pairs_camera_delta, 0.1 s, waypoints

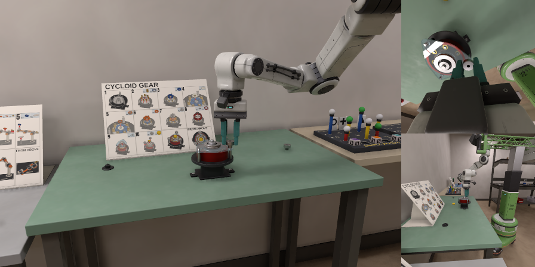R 91 21 910, 2 96 27, 99 3 -17, 25. Base. Camera 389, -1 -96 -28

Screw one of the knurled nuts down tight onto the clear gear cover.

position x=+0 y=+1 z=+0 rotation rx=+0.1 ry=+4.9 rz=+1.4 grip=-25 | base forward=+0 left=+0 turn_left=+0.0
